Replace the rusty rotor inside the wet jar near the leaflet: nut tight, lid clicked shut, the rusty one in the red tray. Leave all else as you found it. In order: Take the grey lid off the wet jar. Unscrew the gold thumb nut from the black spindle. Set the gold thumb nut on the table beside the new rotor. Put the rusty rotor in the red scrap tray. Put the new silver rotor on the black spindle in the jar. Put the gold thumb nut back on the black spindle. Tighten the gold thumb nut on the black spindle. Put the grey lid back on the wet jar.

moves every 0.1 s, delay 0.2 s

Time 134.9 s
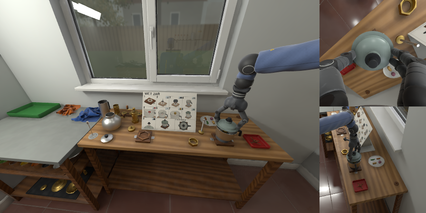C529 R610606386500600500429500571094t500443676i515559678m485560678e664485296

R499504498
R499503498
R499503499
R499503499
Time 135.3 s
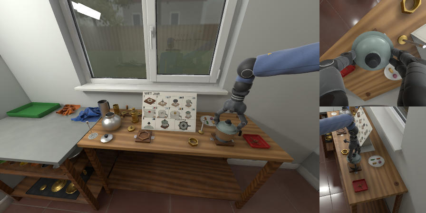C529 R610609385500600500430500571094t500443676i515559678m485560678e664486297

R499503499
R499505499
R500507499
R500509498
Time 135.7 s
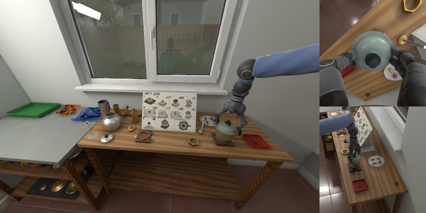C529 R610610386500600500430500571094t500443676i515560678m485560678e664487298

R499510498
R499512499
R499514499
R499516499
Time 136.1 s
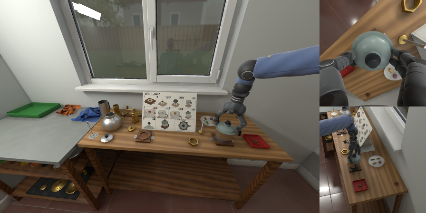C529 R610610387499600501430499571094t500442676i515559678m485560678e666488298

Rt500546490i500462494m500462494
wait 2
R499512499t500526498i500478499m500478499
R499509499t500502500i500498500m500498500
R499505499t500499500i500501500m500501500
